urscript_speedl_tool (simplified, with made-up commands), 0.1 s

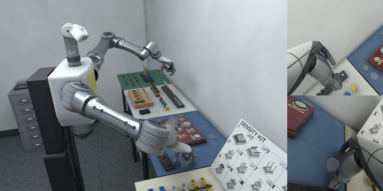R 159 842 1002, 1 100 0, 100 -1 1, 23, tips 15 23 122, 17 77 124, 7 47 71, -11 44 64. L 133 559 1591, 0 100 0, -100 0 -5, 14, tips 16 -29 123, 18 -72 124, 7 -47 80, -11 -44 71. Base. Camera 851, -3 40 91, 100 6 0

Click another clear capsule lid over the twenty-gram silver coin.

right: speedl(in_tool([-0.003, 0.001, -0.011, 0.00, 0.00, 0.00]), a=5)
right: rq_move(236)
right: set_thumb([0.000, 0.000, 0.000])
right: set_index([0.000, 0.000, 0.000])
right: set_middle([0.000, 0.000, 0.000])
right: set_ring([0.000, 0.000, 0.000])
left: speedl(in_tool([0.000, 0.000, 0.000, 0.00, 0.00, 0.00]), a=5)
left: rq_move(219)
left: set_thumb([0.000, 0.000, 0.000])
left: set_index([0.000, 0.000, 0.000])
left: set_middle([0.000, 0.000, 0.000])
left: set_ring([0.000, 0.000, 0.000])
set_base([0.000, 0.000, 0.00])
